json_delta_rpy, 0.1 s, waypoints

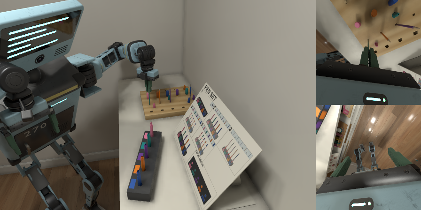R 347 -115 1065, 0 0 -100, 0 -100 0, 110. L 261 502 931, 0 0 -100, 100 9 0, 4. Base. Camera 952 -259 1489, -54 65 -54, 79 62 -4

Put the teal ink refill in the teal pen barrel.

{"left": {"position": {"x": 0.3, "y": 0.1, "z": 9.8}, "rotation": {"roll": 0.2, "pitch": -0.2, "yaw": -0.4}, "grip": 0.00}, "base": {"forward": -0.1, "left": -0.1, "turn_left": 0.0}}
